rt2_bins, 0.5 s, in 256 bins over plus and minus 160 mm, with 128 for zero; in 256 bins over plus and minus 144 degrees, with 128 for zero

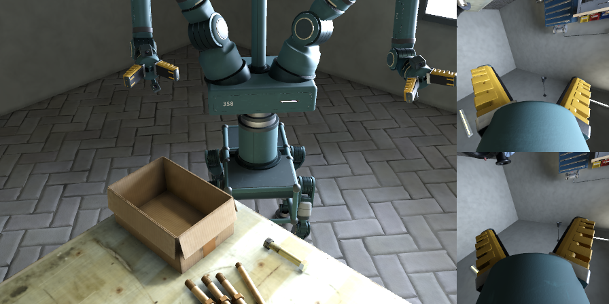R 449 -325 442, 97 25 -7, -25 97 1, 87. L 456 444 382, 99 11 -7, -8 95 30, 87. Camera 1517 -141 933, -82 1 -57, 3 100 -3

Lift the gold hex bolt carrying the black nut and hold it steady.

0 128 128 128 128 128 128 1 149 110 108 123 133 129 1
